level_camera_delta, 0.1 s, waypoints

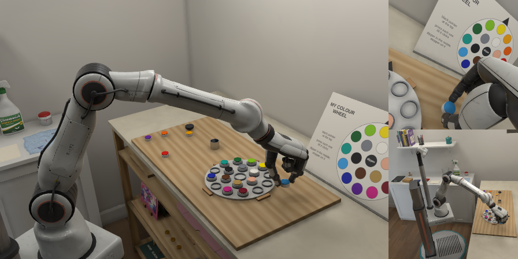R 237 725 1084, 1 100 0, 96 -1 27, 12, tips 21 43 176, 22 89 177, 10 63 90, -14 58 81, -31 59 73. Base. Camera 805, -3 44 90, 100 7 0

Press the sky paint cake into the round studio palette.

R442501543500499501488t501508498i501493498m499501499r500502498l501500500 B500500500
